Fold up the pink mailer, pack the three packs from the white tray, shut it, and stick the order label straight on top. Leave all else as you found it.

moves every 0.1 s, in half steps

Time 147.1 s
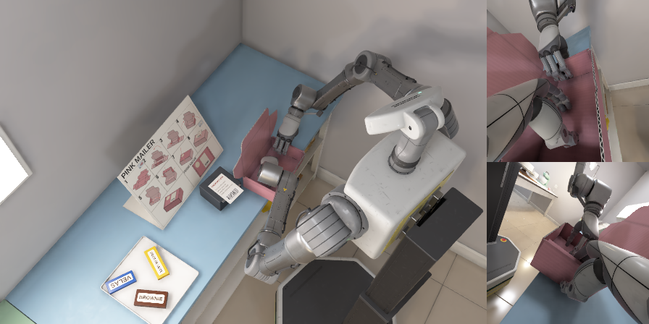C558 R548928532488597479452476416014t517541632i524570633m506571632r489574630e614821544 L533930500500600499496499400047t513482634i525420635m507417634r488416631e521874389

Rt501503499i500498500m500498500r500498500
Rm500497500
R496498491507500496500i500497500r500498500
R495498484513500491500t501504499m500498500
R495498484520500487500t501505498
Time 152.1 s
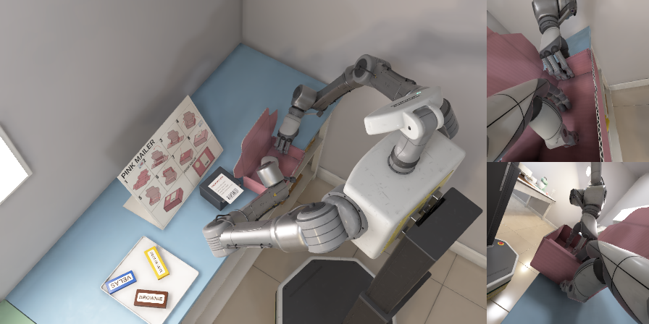C558 R548929532486596475452471417003t517540632i524559635m506559635r488560632e615824543 L533930500500600499496499400047t513482634i525420635m507417635r488416631e489852403

Rt502534483 Le461434561
Rt501535482i496475487 Le470436565
Rt501535482 Le480436568
R500494500502500499500t501535482 L502490492500492500500e482442550
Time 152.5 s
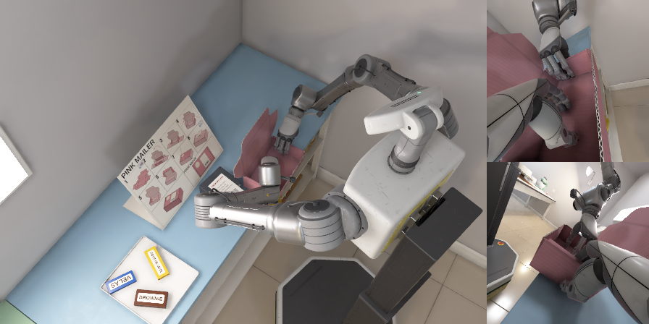C558 R548929532486596475452471417003t517540632i525559635m506559635r488560632e615824543 L533930500500600499496499400047t513481634i525419635m507416635r488416631e481836417

R499494498508500497500t501535482 L501448487500480500500e478452521
R501496494511500495500t501534483 L502406489503472501500e473454506
R502498492513502494500t501535483 L504390488503468501500t500501499i500499500e474454505
R501496494510502493500t501535483 L512408492503466501500t500501499e489474509
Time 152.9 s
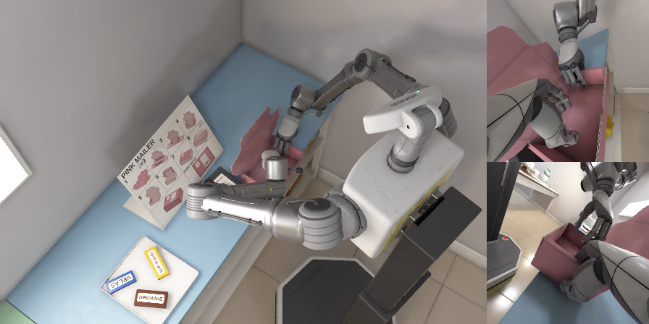C558 R547929532490598483451480415003t517540633i525559635m506559635r488558631e615820545 L533912498500600501516501401048t513481634i525417635m507416635r488416631e476827419

R502498496505500497500t501535482 L516436499504464499500t500501500e508500512
R493500504t501535482 L522462505504462499500e521522515
R479500516500502500500t501535482m500490494r500493497 L524476508506462498500e530532516
R469498522t501535482 L524482508506462498500
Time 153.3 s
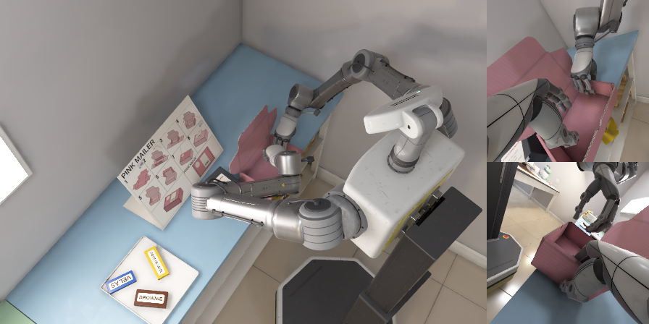C558 R545929534491598484450481416003t517540633i525559635m506558635r488558631e612820544 L537905500501600505542504409049t513482634i525416635m507416635r488416631e479829421

R466498525500502500500t501535482 L524482508506462498500
R469498525501504502500t501535482r501492496 L526482507507462500500
R470498524t501535482m499490495 L526484507507462500500e544536524
R478498517t501535482 L528488513507462500500
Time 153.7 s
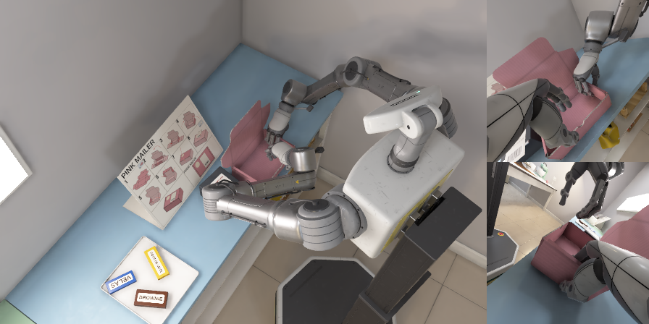C558 R538929540490598484449481416003t517540633i525559635m507559635r489558631e607824540 L542902502500599510565507425049t513482634i525416635m507416635r488416631e487838425

R490498507500502500500t501535482 L526494521508462502500
Rt501535482 L526504536512464504500
Rt501535482 L527514549514466507500e578534542
Rt501535482 L528522561515466509500e587528549
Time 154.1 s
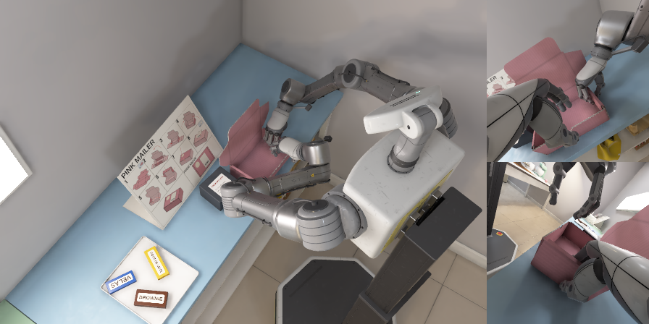C558 R537929540490598484448481417003t517540633i525559635m506559635r489558631e605825539 L547904511494598518582515444049t513482634i525416635m507416635r488416631e501846431

Rt501535482 L528528568518466510500e597526549
Rt501535482 L527532571518468510500e604520549
Rt501535482 L527530571519468511500e610506555
Rt500535482 L522520552515476509500e585498542
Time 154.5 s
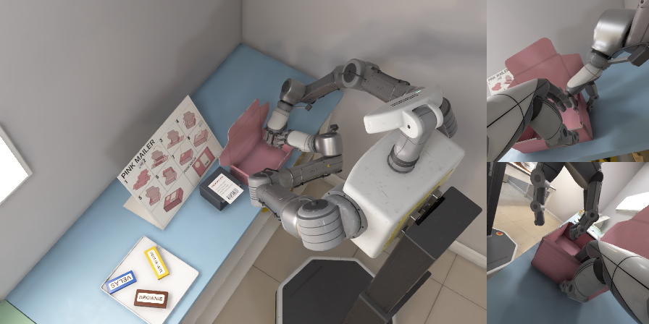C558 R537929541490598484448481417003t517540633i525559635m506559635r489558631e605825539 L552910526482595526591526467049t513482634i525416635m507416635r488416631e522850442

Rt500535482r500493497 L511506524
R499498496t500535482 L499498503503498501500
Rt500535482i494474486
Rt500535482r500492496
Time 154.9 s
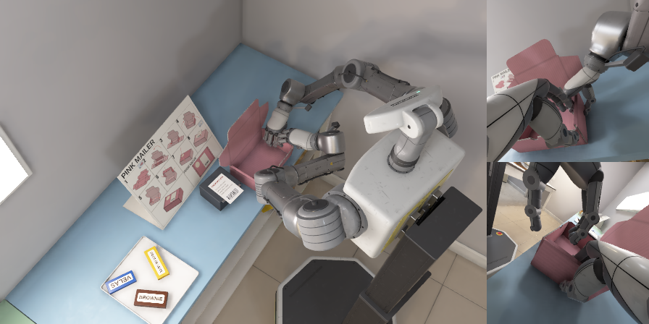C558 R537929540490598484448481417003t517540633i525559635m506559635r489558631e605825539 L552911528481594528591527470049t513482634i525416635m507416635r488416631e527849444

Rt500535482
Rt500535482 L503498498
R505496497t500535482 L503498498
Rt500535482
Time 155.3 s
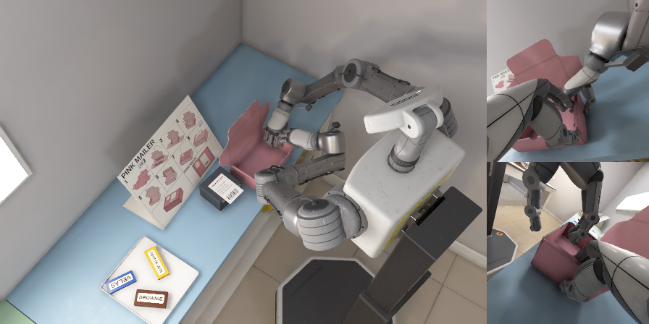C558 R538929541490598484448481417003t517540633i526559635m506559635r489558631e606825539 L553911528481594528591527470049t513482634i525416635m507416635r488416631e527849444

Rt500535483
Rt500535483
R501496497t500535483
Rt500535482 L501502497
Rt500535482 L502514499500504500500
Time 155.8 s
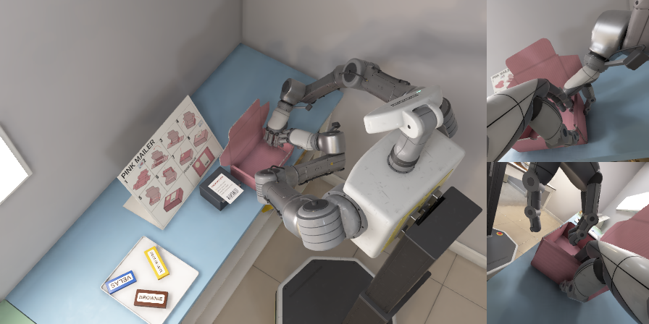C558 R538929541490598484448481417003t517540633i526559635m506559635r489558631e606825539 L553911528481594528591527470049t513482634i525416635m507416635r488416631e527850444

Rt500535483 L503526501500508500500
Rt500535483 L501524502
Rt500535483r500493497 L502516499502504499500
Rt500535483 L499512496
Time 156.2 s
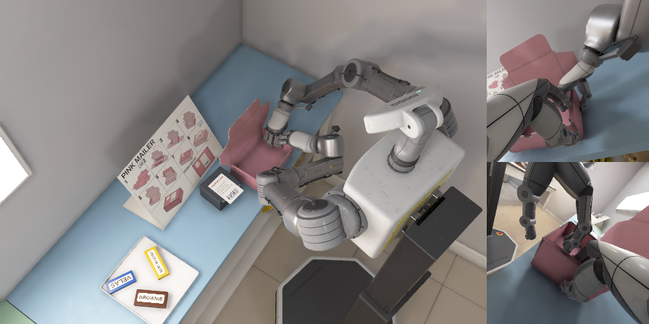C558 R538929541490598484448481417003t517539633i525559635m506558635r489558631e606825539 L553915529482594529590528466050t513482634i525415635m507416635r488416631e529850444

Rt500535482 L499514496
Rt500535482 L498518497i499502501
Rt500535482 L498520497i499503501
Rt500535482 L496520498i499504501
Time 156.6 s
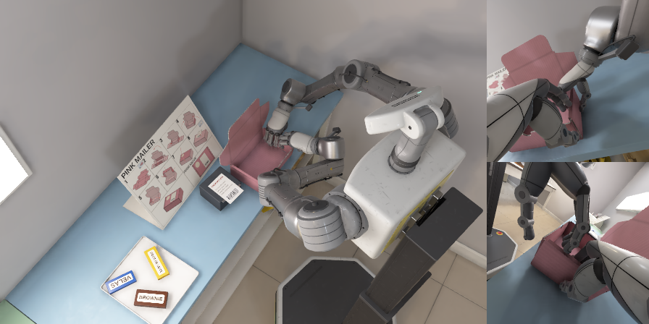C558 R538929541490598484448481417003t517539633i525558635m506558635r489558631e605825539 L554916529480593531589530467051t513482634i525413635m507416635r488416631e529851443

Rt500535482 L494520499i499506501
Rt500535482
Rt500535482 Li499507500
Rt499526489i496481491m500493497r500495498 Li499507500
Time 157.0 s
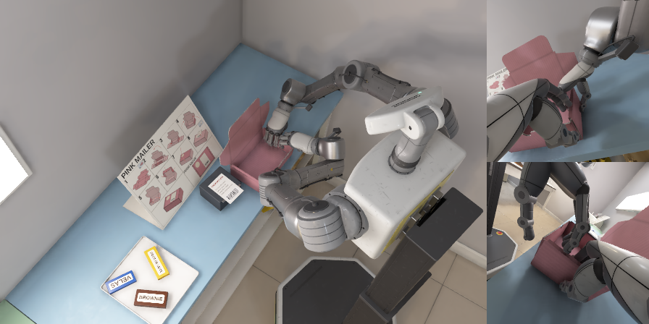C558 R538929541490598484448481417003t517539633i525558635m506558635r489558631e605826539 L554916529480593531589531467051t513482634i525413635m507416635r488416631e530851443

Rt499508498i499494498m500498499r500498499 Li499508500
Rt500499500i502500500m500501500r500501500 Li499508500
Ri504501500 Li499509500
Ri501501500m500501500r500501500
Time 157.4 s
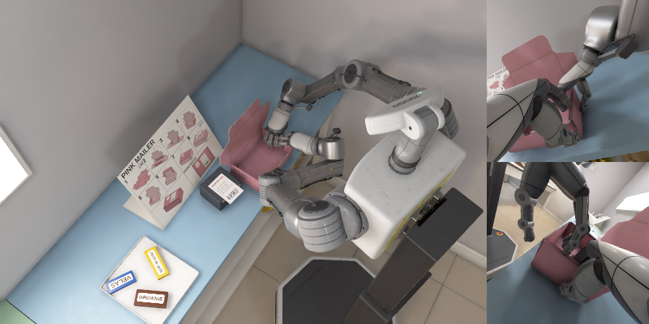C558 R538929540490598484448481417008t516536633i525560636m507560635r488559631e605825539 L554916529480593531589531467051t513482634i525414635m507416635r488416631e530851443

Rt500501500i500501500m500501500r500501500 Li499510500
Rt500498499i501503500m500503500r500504500
Rt499495500i500508500m500508500r500509500 Li499511500
Rt499494500r500509500
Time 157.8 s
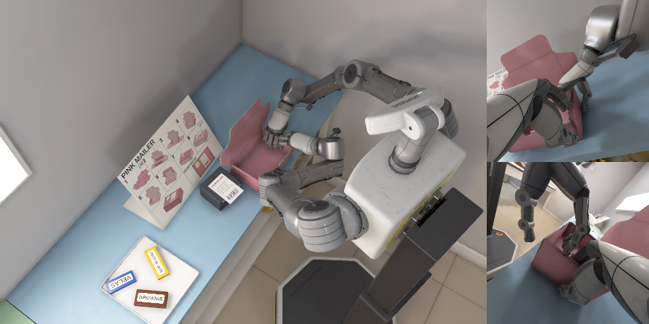C558 R538929540490598484448481417016t516533633i525565635m507565635r488565631e605825539 L553916529480593531589531467050t513482634i525415636m507416635r488416631e530851443

Rt499497501
Rt500500501m500502500 Li498511499
Rt500502501
Li498511499
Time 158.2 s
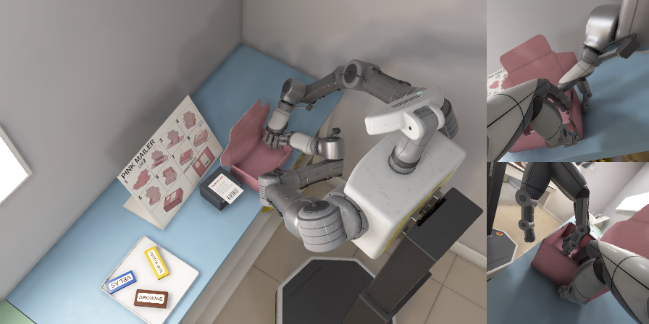C558 R538929540490598484448481417020t515532634i525568636m507568635r488569631e605825539 L553916529480593531589531467050t513482634i525415636m507416635r488416631e530851443

Li499512499
hold
hold
hold
R499500498 Li499512498
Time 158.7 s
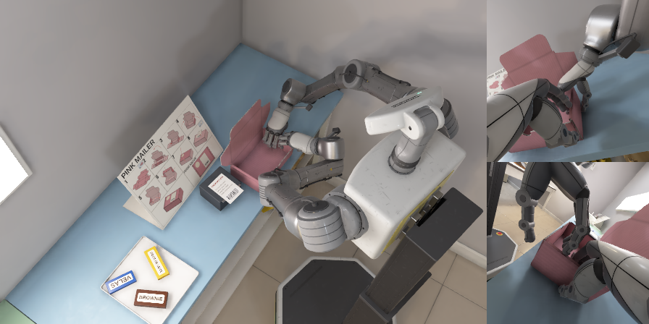C558 R538929540490598484448481417020t516532635i525568636m507568635r488569631e606825539 L553916529480593531589531467050t513482634i525415636m507416635r488416631e530851443

R497500499
Li499513498
hold
Li498513499
Rt500501500i500499500r500499500
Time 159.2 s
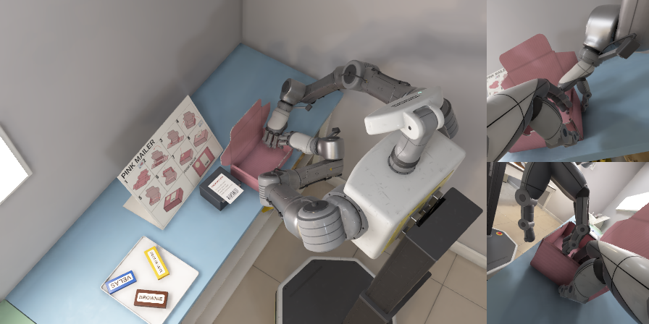C558 R537929540490598484448481417020t516532635i525568636m507568635r488569631e605826539 L553916529480593531589530467050t513482634i525416635m507416635r488416631e530851443

Rt501505500i500495500m500497500r500496500 L501500494493500493500
Rt501506500i500494500m500495500r500495500 L501476490490498488500e476488504
R501496497507496496500t501506500i500494500r500495500 L497450485487498484500e458478506
R500490493520492490500t500500499i500494500m500495500r500495500e490472511 L490434478487498484500i500499500e445468507
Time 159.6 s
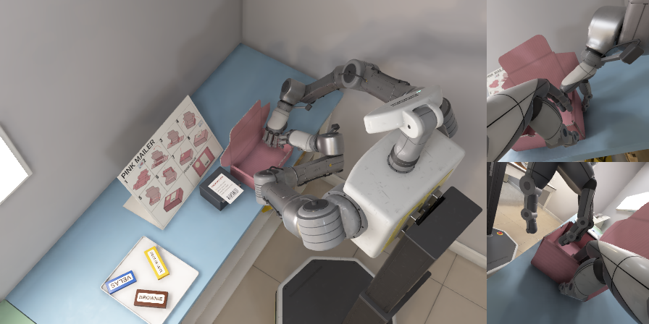C558 R537929541491598485448482416010t516537635i525563636m507564635r488564631e605824539 L553912528485595526591523467044t513482634i523428634m507416635r488416631e525849444

R500488493521492489500i500498499m500495500r500495500e492472510 L472440464486504490500i501491501e429470494
Rt500499500m500495500r500495500e492488503 L446458450486510493500i501490501e412476474
Rm500495500r500494500 L424474442487514494500i501493501e398478457
Rt500500501m500495500 L416482440485518495500e396474446
